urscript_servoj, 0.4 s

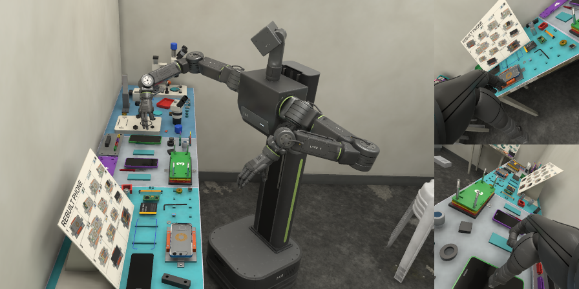R joints 111 85 -126 91 131 -62 -58, 430 -410 127, -16 13 -98, 61 79 1, 60, tips 8 -7 104, 17 29 61, 3 101 104, -12 101 98, -16 28 52. L joints 128 101 -121 138 75 -66 26, 386 322 206, 0 0 -100, -97 26 0, 81, tips 13 10 103, 18 -89 104, 3 -90 105, -11 -90 102, -24 -88 86. Torso joints 687. Base. Camera 1209 1215 1016, -52 -71 -48, -83 56 7
servoj([1.9445, 1.4794, -2.1932, 1.5833, 2.2892, -1.0800, -1.0177]) # right
rq_move(66) # right
set_thumb([0.008, -0.007, 0.104]) # right
set_index([0.017, 0.029, 0.061]) # right
set_middle([0.003, 0.101, 0.104]) # right
set_ring([-0.012, 0.101, 0.098]) # right
set_little([-0.016, 0.028, 0.052]) # right
servoj([2.2412, 1.7631, -2.1052, 2.4071, 1.3122, -1.1551, 0.4551]) # left
rq_move(0) # left
set_thumb([0.013, 0.010, 0.103]) # left
set_index([0.018, -0.089, 0.104]) # left
set_middle([0.003, -0.090, 0.105]) # left
set_ring([-0.011, -0.090, 0.102]) # left
set_little([-0.024, -0.088, 0.086]) # left
set_torso([0.687])
set_base([0.000, 0.000, 0.0000])

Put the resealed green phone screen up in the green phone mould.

servoj([1.6973, 1.2828, -2.1911, 1.1833, 2.5164, -1.2509, -1.5413]) # right
rq_move(65) # right
set_thumb([0.007, -0.007, 0.104]) # right
set_index([0.017, 0.029, 0.060]) # right
servoj([2.2417, 1.7663, -2.1034, 2.4094, 1.3128, -1.1576, 0.4540]) # left
